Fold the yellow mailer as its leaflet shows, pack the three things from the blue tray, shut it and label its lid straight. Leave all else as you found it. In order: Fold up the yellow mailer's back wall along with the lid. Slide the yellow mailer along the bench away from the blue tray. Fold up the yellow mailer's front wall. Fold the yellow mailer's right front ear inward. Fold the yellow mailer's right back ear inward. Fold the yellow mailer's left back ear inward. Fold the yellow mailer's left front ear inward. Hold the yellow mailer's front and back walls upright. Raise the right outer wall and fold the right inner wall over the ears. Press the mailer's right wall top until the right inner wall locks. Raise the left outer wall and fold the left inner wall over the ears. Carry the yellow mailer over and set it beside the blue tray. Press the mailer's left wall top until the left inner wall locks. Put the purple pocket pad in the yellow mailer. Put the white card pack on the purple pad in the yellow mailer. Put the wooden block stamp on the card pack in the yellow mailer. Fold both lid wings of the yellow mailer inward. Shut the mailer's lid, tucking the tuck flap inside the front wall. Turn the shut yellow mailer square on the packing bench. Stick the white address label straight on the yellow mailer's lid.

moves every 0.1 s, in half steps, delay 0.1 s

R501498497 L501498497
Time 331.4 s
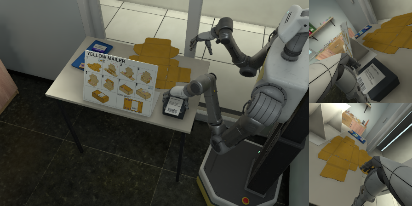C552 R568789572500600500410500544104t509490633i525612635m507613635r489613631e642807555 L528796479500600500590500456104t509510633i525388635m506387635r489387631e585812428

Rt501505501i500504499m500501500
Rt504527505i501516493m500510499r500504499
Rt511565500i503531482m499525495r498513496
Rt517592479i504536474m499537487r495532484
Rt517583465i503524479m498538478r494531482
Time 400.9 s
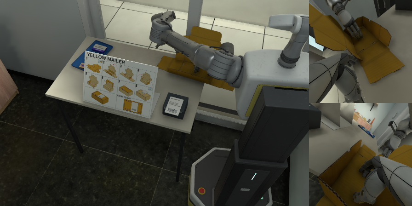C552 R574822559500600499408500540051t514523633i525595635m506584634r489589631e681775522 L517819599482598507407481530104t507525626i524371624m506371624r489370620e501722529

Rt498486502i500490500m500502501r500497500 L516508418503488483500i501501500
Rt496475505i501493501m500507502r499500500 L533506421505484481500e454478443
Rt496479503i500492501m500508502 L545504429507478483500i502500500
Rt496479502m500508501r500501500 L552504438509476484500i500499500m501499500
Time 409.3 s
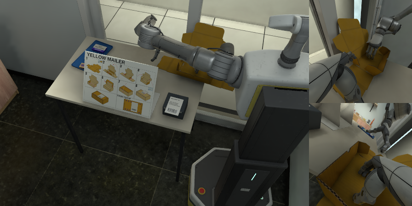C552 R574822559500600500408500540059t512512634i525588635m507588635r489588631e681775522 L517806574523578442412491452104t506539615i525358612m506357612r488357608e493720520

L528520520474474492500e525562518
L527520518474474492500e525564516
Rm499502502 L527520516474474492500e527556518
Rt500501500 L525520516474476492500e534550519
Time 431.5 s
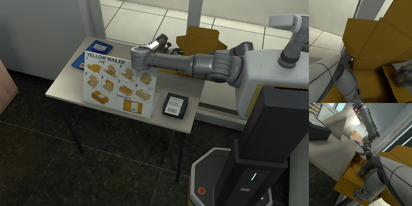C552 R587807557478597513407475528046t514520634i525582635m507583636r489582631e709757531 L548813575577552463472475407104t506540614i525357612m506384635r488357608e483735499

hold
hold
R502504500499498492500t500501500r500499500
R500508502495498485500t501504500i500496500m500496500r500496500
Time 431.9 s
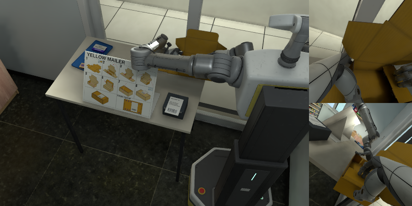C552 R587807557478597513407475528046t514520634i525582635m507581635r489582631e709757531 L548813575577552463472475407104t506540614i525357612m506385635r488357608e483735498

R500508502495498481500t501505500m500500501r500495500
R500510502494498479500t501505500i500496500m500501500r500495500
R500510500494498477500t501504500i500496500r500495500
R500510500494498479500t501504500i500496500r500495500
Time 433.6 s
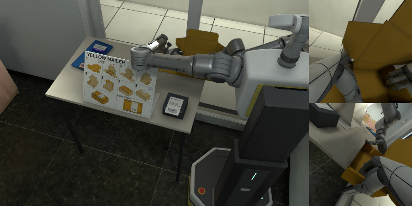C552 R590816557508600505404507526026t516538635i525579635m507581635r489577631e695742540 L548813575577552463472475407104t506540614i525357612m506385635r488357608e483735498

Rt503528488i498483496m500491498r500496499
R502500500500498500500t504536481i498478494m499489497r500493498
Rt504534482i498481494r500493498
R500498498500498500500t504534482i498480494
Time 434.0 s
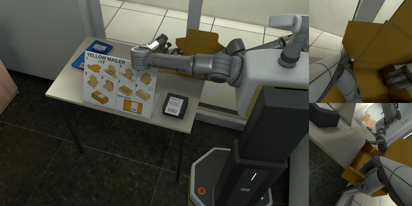C552 R590816557508600505403507525016t517542633i525574634m506575634r489574630e695742540 L548813575577552463472475407104t506540614i525357612m507385635r488357608e483735498

Rt503533483r500495499
R496498499502498500500t503532483m500496499
Rt503531484m500497500r500497500
R495496497500496500500t502529485i499487496m500497500
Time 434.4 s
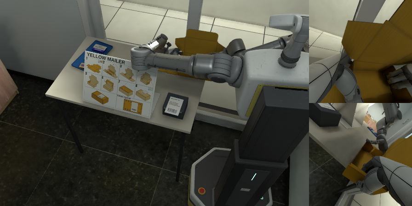C552 R591817557509599506403507524005t518547631i524567633m506569632r489569630e696742540 L547813575577552463472475407104t506540614i525357612m506386635r488357608e483735498

Rt502530485m500497500r500498500
Rt502529484i499485495m500496499r500497500
R495498497502496500500t501529484
Rt501529484
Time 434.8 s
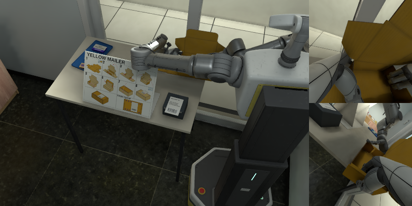C552 R591817557509599506403507522004t518548632i525568634m506568633r489568630e696741541 L547813575577552463472475407104t506540614i525357612m506386635r488357608e483735498

R497498496500496500500t501529484r501500500
R497500496500496500500t501529484r500501500
R497500496t501529484i498485495
R497500496502496500500t500529484r500499500
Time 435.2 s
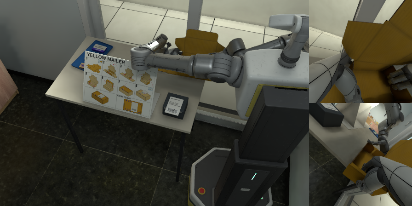C552 R591817557509599507402508520004t518548632i525568634m506568633r489568630e695740541 L547813575577552463472475407104t506540614i525357612m506386635r488357608e483735498

R499500496t500528485r500498500
R499500496500496500500t500528485m500496498
Rt500529485i498483494m500495498r500496499
Rt500529485m500494498
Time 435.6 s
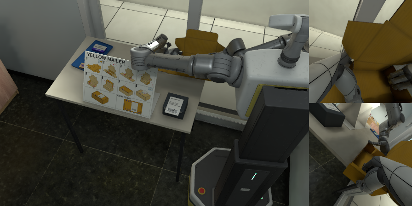C552 R591817557509599507402508518004t518549632i524569634m506568633r489567631e696740541 L547813575577552463472475407104t506540614i525357612m506386635r488357608e483735498

R499502496502498500500t499529485r500498499
Rt499529484
R499502496500498500500t499529484
Rt499528484m500494497r500497499
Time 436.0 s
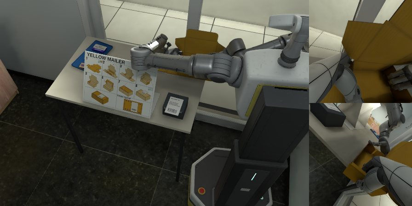C552 R591817557509599508402508517004t518549632i524569634m506568633r489567630e696740541 L547813575577552463472475407104t506540614i525357612m506386635r488357608e483735498

R499502496500498500500t498528484
Rt498528485
Rt498528485
Rt498528485
Rt497528485
Rt497528485 Li500503503m501500500r500502502
Rt497528485 L502502500500500500500t500496503i500507506r500506506
Rt497527485 L499500504496500501500t501492505i500509508r500509508
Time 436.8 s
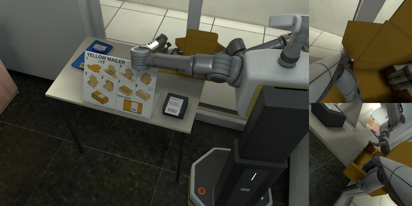C552 R591817557509599508402507517004t518549632i524569634m506568633r489567630e696740541 L547813575577552462473473408104t506539614i525361615m507385635r488359611e483735499

Rt496527486 L498496511492500501500t501490509i500510509r500510509
Rt496527486m500494497 L496490513492500501500t501488510i500511509r500510509
Rt496528486m500493497r500497499 L492488512492500501500t501488508i500511508r500510509
Rt496528485 L481488509492500503500t501490505i500505504m499500500r500505504
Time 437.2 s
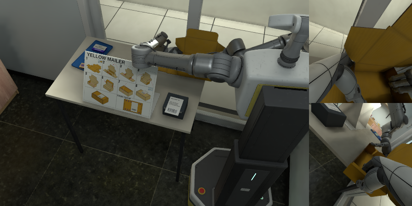C552 R591817557509599508402507516004t518548632i524569634m506568633r489566630e696740541 L546812577576550459473467410104t507528624i525372625m507386635r488371621e484734501

R502500498498498500500t496528485 L461486511495498505500t500499501i500503503r500505503
R502502498494498501500t495528485 L447484509497494505500t500501499
R502502500492500501500t495528485r500497499 L453484500499496506500t500500499i500502501
R502502500492500501500t495528485e493486505 L467482485502498510500t501496501
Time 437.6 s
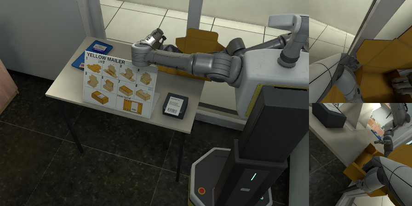C552 R591817557508600505401507516004t518549632i524569634m506568633r489566630e695739541 L537810580576551459476463410104t507524627i524377629m506386635r488377625e484732502

R504502499494500501500t495527485m500492496 L475476464509500515500m500491495
R504500499494500501500t494527485 L478470445514502520500
Rt494527485 L480470443514502520500
Rt494527485r500497499 L484478454511502516500e487442472
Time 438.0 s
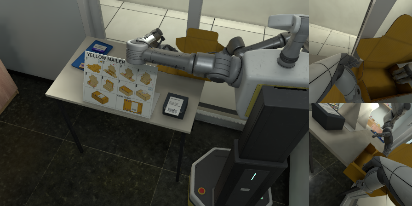C552 R591818557507600499401507515003t518549632i524569634m506568632r489566630e695737542 L531805572569562463481466408104t508520628i524378629m506378630r488377626e479722495

Rt494527485 L494488477506502509500
Rt494527485
Rt494527485 L502498498
Rt494527486i499483495
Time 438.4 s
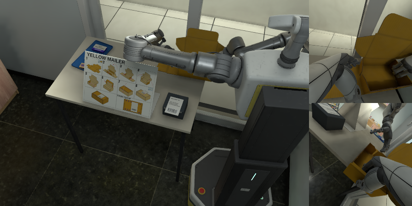C552 R591818557507600499401507515003t518548632i524569634m506567632r489566630e695737542 L529803568565567465482469407104t508520628i524378629m506377630r488377626e478713490

R500500498t494527486 L502498498
Rt494527485e492498499 L502500498e501506506
R502502498t494528485r500497499e491496497 Le501504506
Rt494528485e491494495 Le503502508
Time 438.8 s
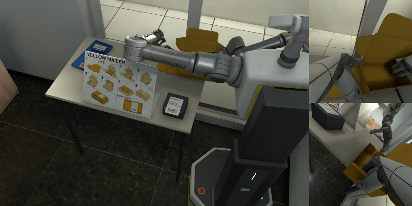C552 R591818558507600499401507515004t518548632i525568635m506567632r489565630e695737542 L529804567565567464481469407104t508520628i524378629m506377630r488377626e478713490

Rt494528485e489492494 Le504498510
Rt494528485e489490494 Le504496511
Rt494528485e488490492 Le506496511
Rt494528485e486488492 Le506496509
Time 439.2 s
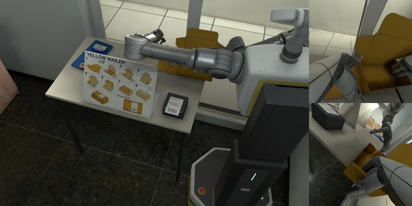C552 R591818558507600500401507515003t518548632i525568635m506567632r489565630e694735541 L529804568565567464481469407104t508520628i524378629m506377630r488377626e478711492

Rt494528485e486488492 Le506496509
Rt494528485e488490492 Le506496509
R501500496t494528485e488490492 L502498500e506496509
Rt494528485e489492494 L502496500e505498507
